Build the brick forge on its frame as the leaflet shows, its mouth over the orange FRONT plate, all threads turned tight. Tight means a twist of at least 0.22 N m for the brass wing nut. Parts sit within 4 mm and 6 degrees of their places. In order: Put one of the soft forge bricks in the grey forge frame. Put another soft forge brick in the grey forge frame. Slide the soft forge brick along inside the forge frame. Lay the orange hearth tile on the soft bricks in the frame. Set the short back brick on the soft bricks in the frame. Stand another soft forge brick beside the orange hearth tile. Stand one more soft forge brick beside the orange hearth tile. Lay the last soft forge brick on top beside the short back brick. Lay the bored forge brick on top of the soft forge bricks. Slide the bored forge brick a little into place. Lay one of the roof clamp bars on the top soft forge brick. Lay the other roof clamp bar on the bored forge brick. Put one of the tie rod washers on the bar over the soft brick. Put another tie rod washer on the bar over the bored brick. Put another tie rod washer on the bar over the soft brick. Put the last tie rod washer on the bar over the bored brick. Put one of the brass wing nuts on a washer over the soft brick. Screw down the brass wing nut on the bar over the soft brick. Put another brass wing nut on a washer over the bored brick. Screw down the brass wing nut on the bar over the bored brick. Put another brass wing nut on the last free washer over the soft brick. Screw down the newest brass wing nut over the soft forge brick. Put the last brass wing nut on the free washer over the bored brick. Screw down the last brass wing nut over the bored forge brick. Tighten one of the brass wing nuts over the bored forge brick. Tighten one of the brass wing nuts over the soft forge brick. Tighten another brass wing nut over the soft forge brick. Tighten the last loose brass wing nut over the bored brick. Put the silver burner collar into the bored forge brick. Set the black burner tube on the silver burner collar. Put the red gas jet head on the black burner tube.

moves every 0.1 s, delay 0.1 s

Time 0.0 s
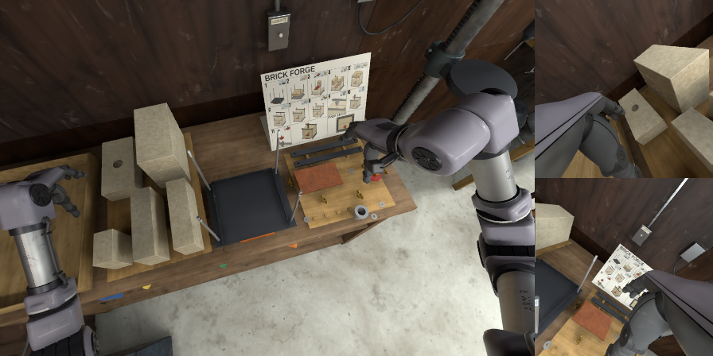C565 R552619320500600500474500597096t515488623i526605624m505606625r484606622l460602603e617616264 L369649310500600500526500403096t515512623i526395624m505394625r484394622l460398603e406634220 E485564

hold
E509503
E531509
E553516
E561518
E546514
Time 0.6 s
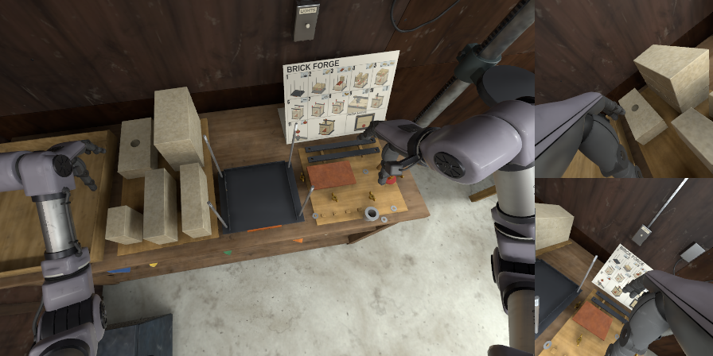C566 R563615313500600500483500599096t515488623i526605624m505606625r484606622l460602603e622613251 L380646320500600500517500401096t515512623i526395624m505394625r484394622l460398603e408630227 E493566

hold
hold
hold
hold
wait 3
R500497500e500497500 L500497500e500497500
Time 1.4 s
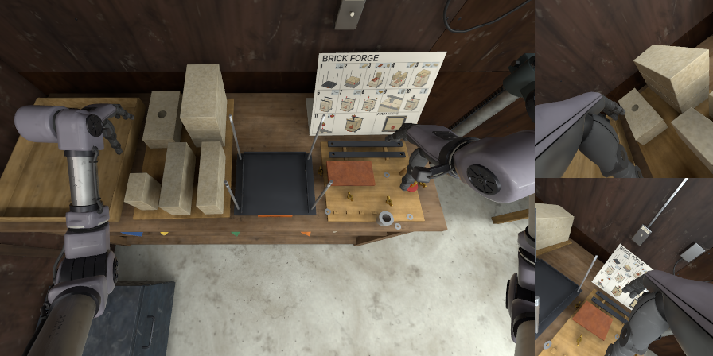C568 R575618303500600500500500600096t515488623i526605624m505606625r484606622l460602603e624615232 L396648340500600500500500400096t515512623i526395624m505394625r484394622l460398603e409633244 E500568

R500491500e500491500 L500491500e500491500
R500483500e500484500 L500483500e500484500
R500477500e500479502 L500477500e499479501
R500474500e499478504 L500474500e499478502
R500477500e499479502 L500477500e500479501
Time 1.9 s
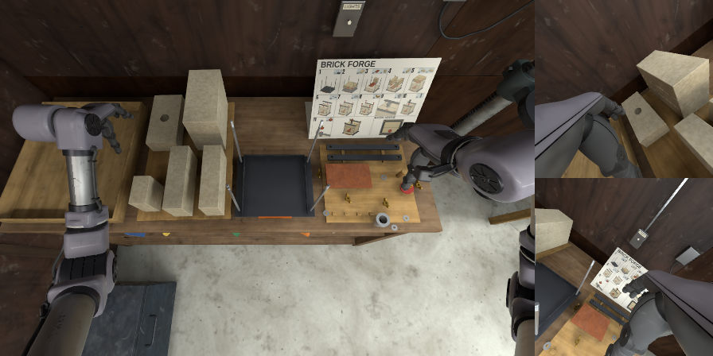C569 R573615306500600500500500600096t515488623i526605624m505606625r484606622l460602603e621614236 L394645344500600500500500400096t515512623i526395624m505394625r484394622l460398603e406632247 E500568

R500481500e500480500 L500481500e500480500
R500482500e500481499 L500483500e500481500
R500480500e500480500 L500481500e500480500
R500480500e500480500 L500479500e500479500
R500480500e500480500 L500480500e500480500
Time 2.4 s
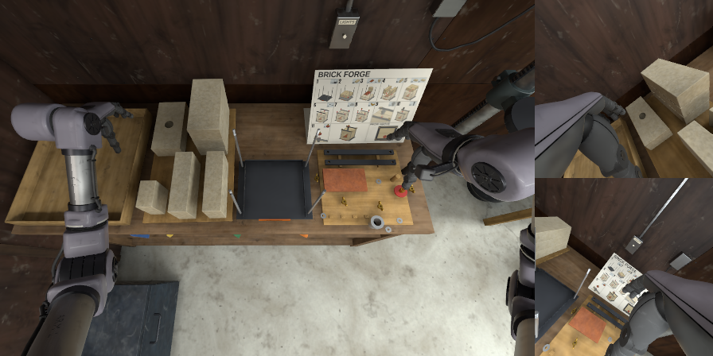C569 R572613306500600500500500600096t515488623i526605624m505606625r484606622l460602603e620613236 L393644344500600500500500400096t515512623i526395624m505394625r484394622l460398603e405631248 E500568

R500480500e500480500 L500480500e500480500
R500483500e500481498 L500483500e500481499
R500491500e500486495 L500491500e501485498
hold
hold
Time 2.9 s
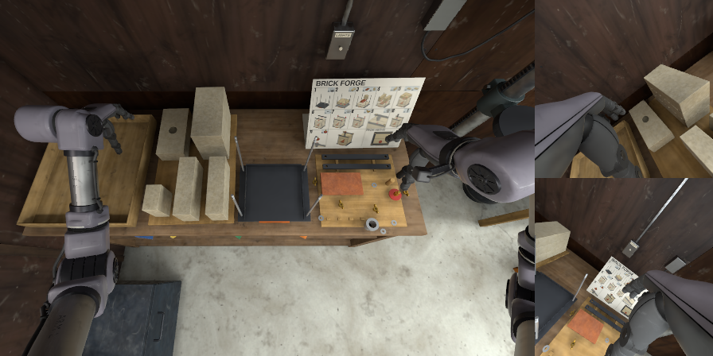C568 R573617305500600500501500600096t515488623i526605624m505606625r484606622l460602603e620615234 L394647345500600500499500400096t515512623i526395624m505394625r484394622l460398603e406632249 E500568

hold
hold
hold
L500499500
R499500499500500501500
R496501498499500503500
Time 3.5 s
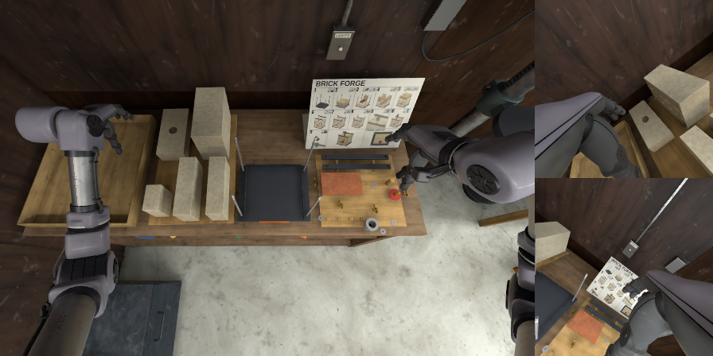C568 R573617305500600500501500600096t515488623i526605624m505606625r484606622l460602603e620615234 L394648345500600500499500400096t515512623i526395624m505394625r484394622l460398603e406633249 E500568

R493503497498501505500
R490504496497502508500
R488504493495502511500
R486504492494502513500
R483504490493503515500
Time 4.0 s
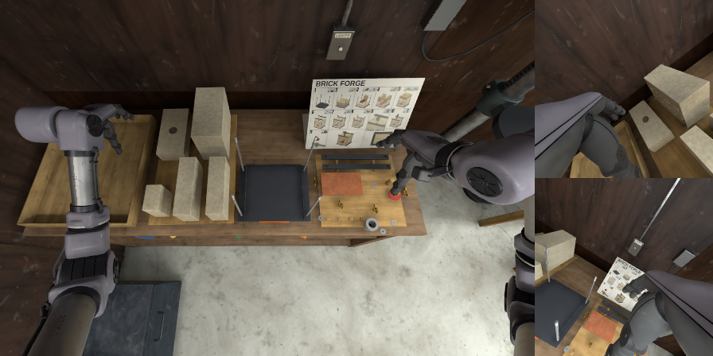C568 R568619303485599494503506600096t515488623i526605624m505606625r484606622l460602603e620616233 L394648345500600500499500400096t515512623i526395624m505394625r484394622l460398603e406633249 E500568

R480504488491504517500
R478502487490506519500
R477500485488507521500
R477498484485507523500
R477495483482508525500
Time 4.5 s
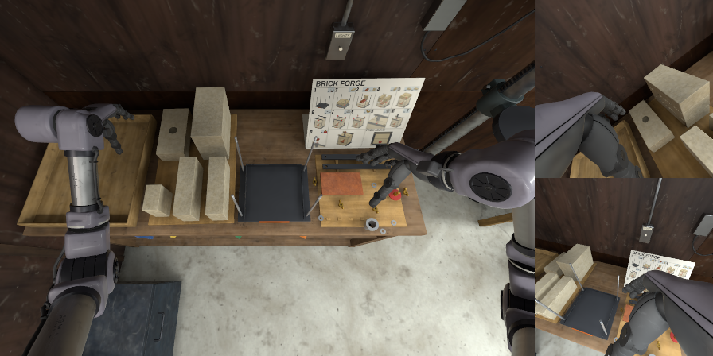C568 R554620295451585480508527596096t515488623i526605624m505606625r484606622l460602603e619618230 L394648345500600500499500400096t515512623i526395624m505394625r484394622l460398603e406633249 E500568

R477491483480509526500
R478488483477510527500
R480484484473512528500
R484480485470512528500
R488477488466512530500
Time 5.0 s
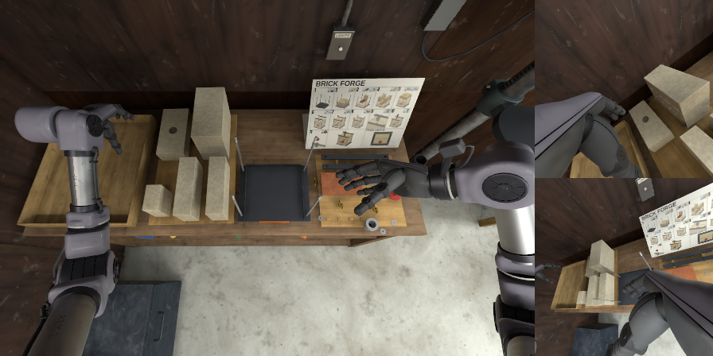C568 R541611285413536468500568574096t515488623i526605624m505606625r484606622l460602603e618622225 L394648345500600500499500400096t515512623i526395624m505394625r484394622l460398603e406633249 E500568

R493475492463512530500
R499472496459512530500
R505472501455511530500
R511473506453509530500
R516474510451507531500
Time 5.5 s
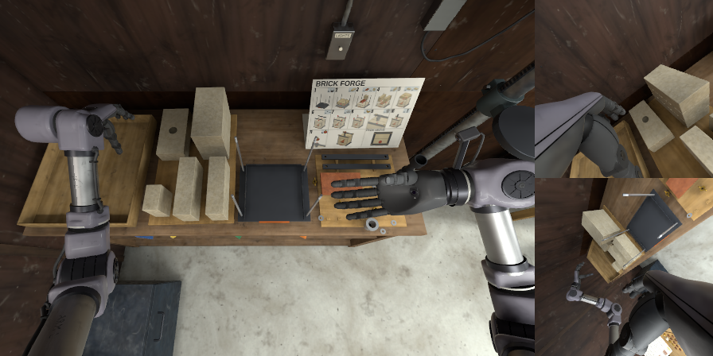C568 R540594284407463491462592512096t515488623i526605624m505606625r484606622l460602603e617625218 L394648345500600500499500400096t515512623i526395624m505394625r484394622l460398603e406633249 E500568

R522475514448505533500
R527478517447502534500
R530480519447498535500
R532482520447494537500
R533485520447489540500
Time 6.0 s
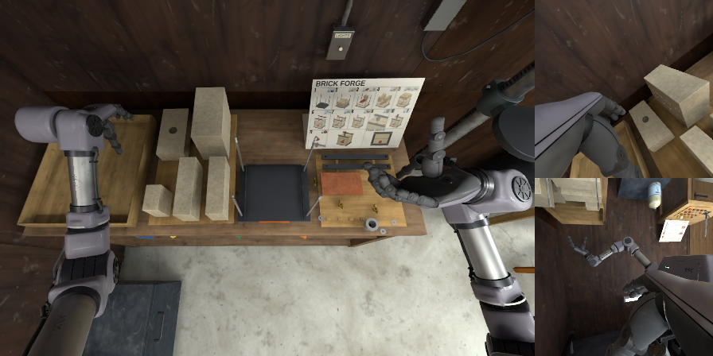C568 R555580295444435552420527447096t515488623i526605624m505606625r484606622l460602603e615628209 L394648345500600500499500400096t515512623i526395624m505394625r484394622l460398603e406633249 E500568

R532488520448485542500
R530492519450480544500
R526496517453476545500
R521500515454471547500
R514504514456466549500
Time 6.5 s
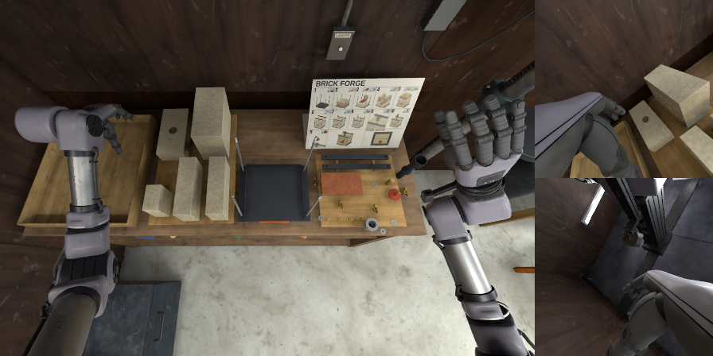C568 R572576306457468585470417453096t515488623i526605624m505606625r484606622l460602603e611632203 L394648345500600500499500400096t515512623i526395624m505394625r484394622l460398603e406633249 E500568

R507509512458463549500
R501512510459460551500
R493515507461458551500
R485517505464457550500
R476518502464454551500e488508491
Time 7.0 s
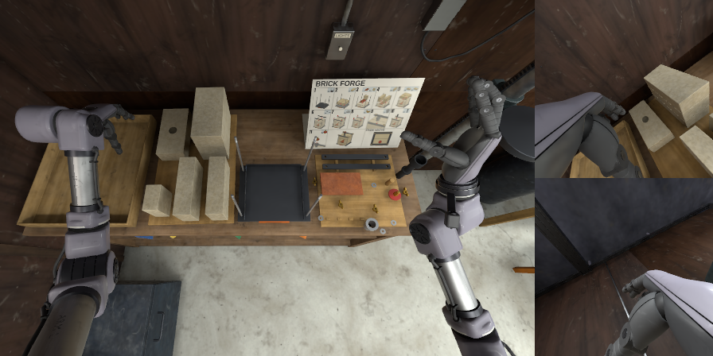C568 R572583311426469560560430539096t515488623i526605624m505606625r484606622l460602603e605636198 L394648345500600500499500400096t515512623i526395624m505394625r484394622l460398603e406633249 E500568

R466518499464453548500e490506492
R455516495466455538500e488506495
R447514492470459523500
R447513489479468503500
R454513490491479485500
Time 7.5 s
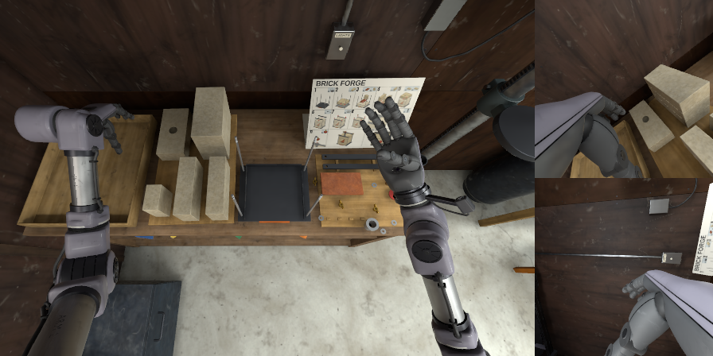C568 R549590308424441525521514597096t515488623i526605624m505606625r484606622l460602603e597641195 L394647345500600500499500400096t515512623i526395624m505394625r484394622l460398603e406632249 E500568

R461516492501486472500
R470521496508491463500
R481525500513495458500 L500500500
R489529503515496457500
R497531506516496456500
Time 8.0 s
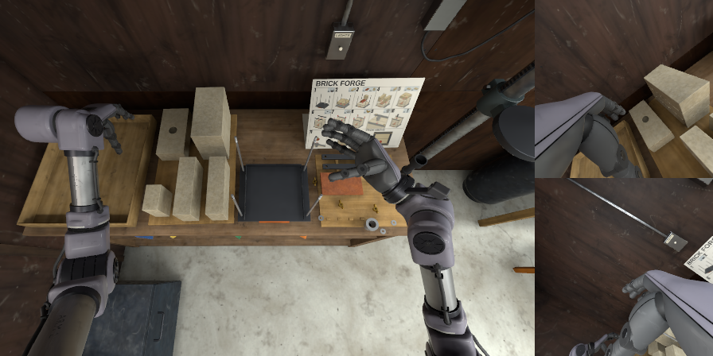C568 R532604305400494507507500600096t515488623i526605624m505606625r484606622l460602603e593644203 L394648345500600500499500400096t515512623i526395624m505394625r484394622l460398603e406633249 E500568

R505532508516496457500
R512529508513495460500
R517528507511495462500
R521525506510494465500
R523521505507494468500
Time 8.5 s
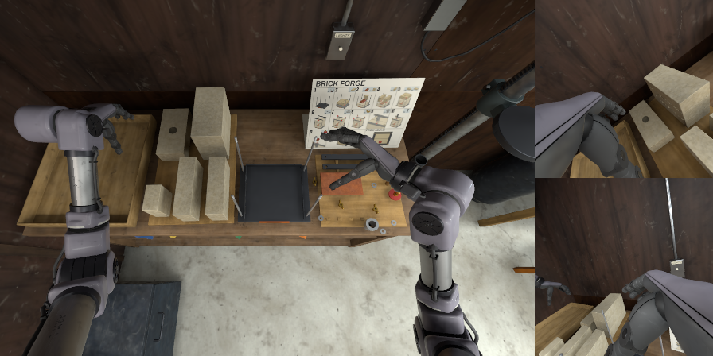C568 R538624308423564506488477597096t515488623i526605624m505606625r484606622l460602603e590645214 L394648345500600500499500400096t515512623i526395624m505394625r484394622l460398603e406632249 E500568

R524517504505494470500
R525515502504493472500
R524512501503494476500
R523509500501494478500
R521506499500494480500
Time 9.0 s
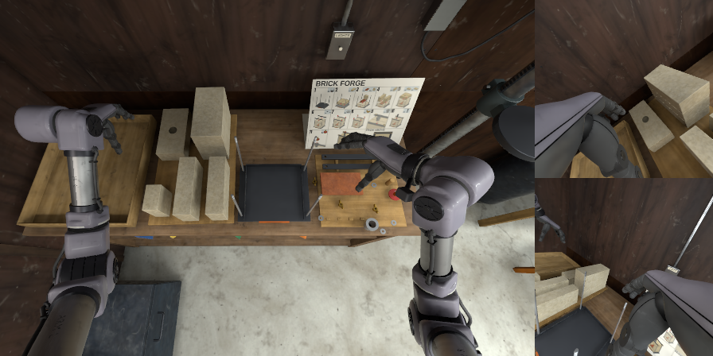C568 R553633310465594505465482592096t515488623i526605624m505606625r484606622l460602603e589644222 L394648345500600500499500400096t515512623i526395624m505394625r484394622l460398603e406632249 E500568

R520505499500495483500
R518504498499496485500
R516502497498496488500
R513501498499497490500
R510501498499498492500
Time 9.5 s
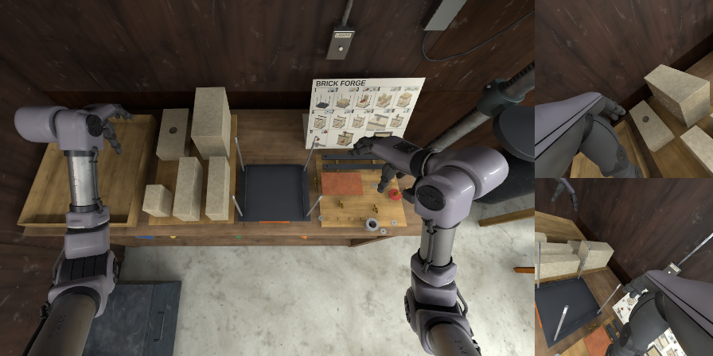C568 R564636308492600501454495588096t515488623i526605624m505606625r484606622l460602603e588643227 L394647345500600500499500400096t515512623i526395624m505394625r484394622l460398603e406632249 E500568

R506501499499498494500
R505500499
R502500499499499499500
hold
hold
